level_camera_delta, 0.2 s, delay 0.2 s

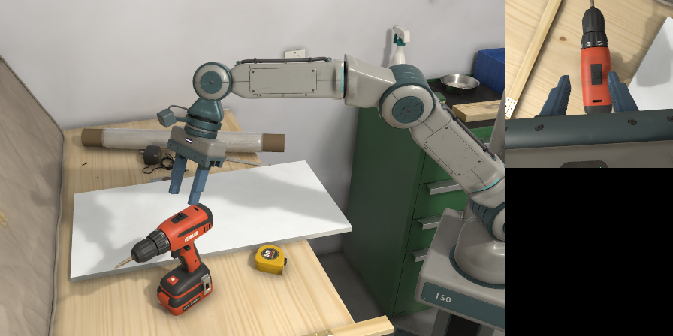R -134 554 811, -28 91 -31, -74 1 68, 46. Camera 830, 0 52 85, 100 0 0

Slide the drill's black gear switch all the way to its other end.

R493528507500503500454
